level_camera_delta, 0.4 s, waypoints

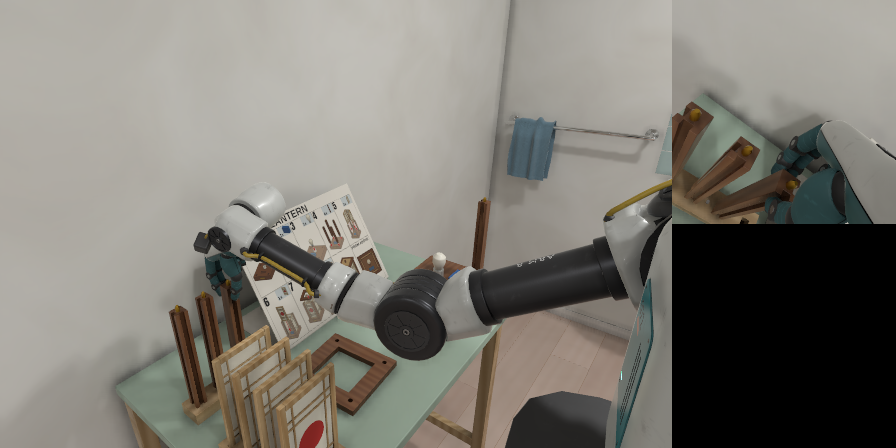R -228 483 739, 1 100 0, -77 0 64, 18, tips 15 30 124, 23 63 125, 6 62 126, -10 41 65, -22 40 58. Base. Camera 714, -2 43 90, 100 4 0

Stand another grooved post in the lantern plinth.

R500494501500500500484t502524492i499488497m499486494r500500496l501500496 B500500500
